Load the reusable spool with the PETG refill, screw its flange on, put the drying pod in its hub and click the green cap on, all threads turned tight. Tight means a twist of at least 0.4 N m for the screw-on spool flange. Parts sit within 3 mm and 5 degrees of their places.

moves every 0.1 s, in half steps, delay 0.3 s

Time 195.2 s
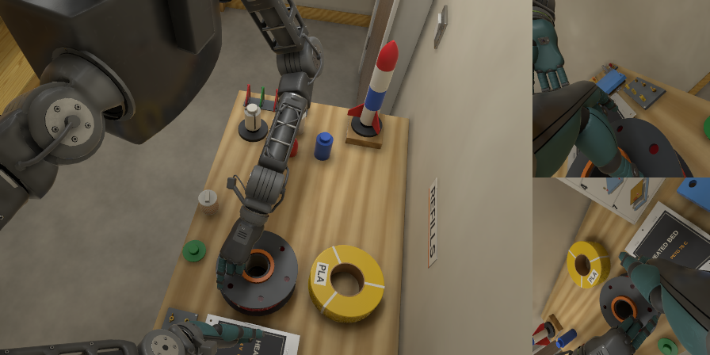C557 R487699315535519592534589468030t555604575i526643597m504654602r482645597e397606266 L485732344491598481544521587066t517507624i515395624m506456574r490460566e527673459

L550508415500506500500
L515508403498506500500t496502499
L475508403498506500500t494502499
L442508415498506500500t493500500
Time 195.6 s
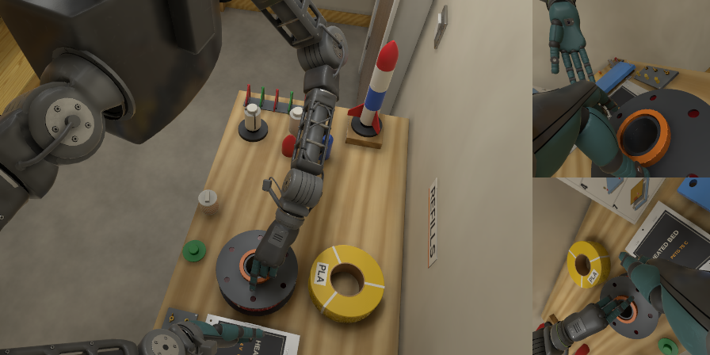C557 R487699315535519592534589468030t555604575i526643597m504654602r482645597e397606266 L502733336490598482547521586066t523506624i515395624m506456574r490460566e536667447

L413506444498506500500t492498500e461510434
L397506475498506500500t493496501
L393506513498506500500t495495501
L396504547498506500500
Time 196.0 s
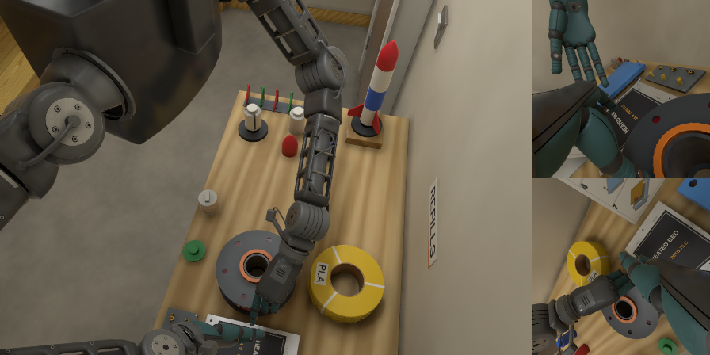C557 R487699315535519592534589468030t555604575i526643597m504654602r482645597e397606266 L496733317489598483550521584071t520511622i515395624m506456574r490460566e530668429

L424504582498506500500
L455504602500506502500t503498501
L495506608500506502500t504499500
L529506603t504501500
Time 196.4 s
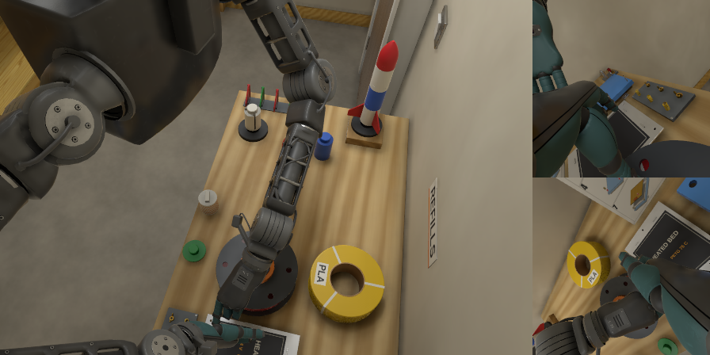C557 R487699314535519592534589468030t555604575i526643597m504654602r482645597e397606266 L475733324489598482554521581067t511507623i515395624m506456574r490460566e525673433

L564506583500504500500t504502500
L587506560500506500500t504503500
L591502526500506502500
L582498502502506500500t501494502i500510502
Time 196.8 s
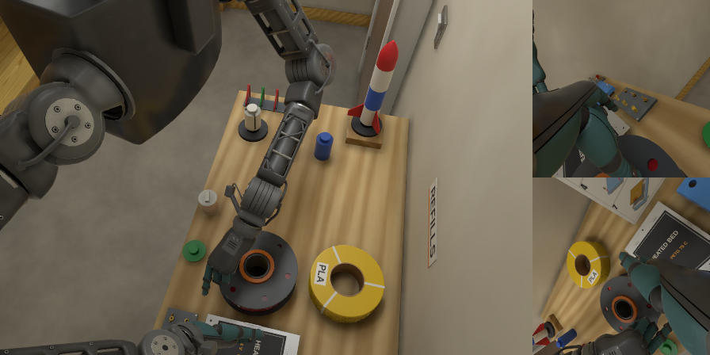C557 R487699315535519592534589468030t555604575i526643597m504654602r482645597e397606266 L479733343488598482557521579064t514505624i515395624m506456574r490460566e531671451

L553500485510504494500t499492501i500511502
L527504479517502487500t498493500
L505510480523500483500t499498499i500505500
L497514486521500483500t499498500i500504500
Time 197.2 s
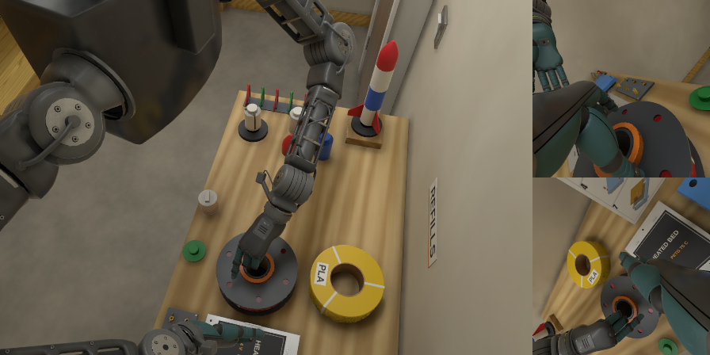C557 R487699315535519592534589468030t555604575i526643597m504654602r482645597e397606266 L494733346488598484560520577060t517503625i515400625m506456574r490460566e541663451

L498510494513500489500t500495500i500504500e500496468
Lt499493501i500506501
Lt500489500i500511501m500500498r500500498
Lt500489500i501513501m500500497r500500497
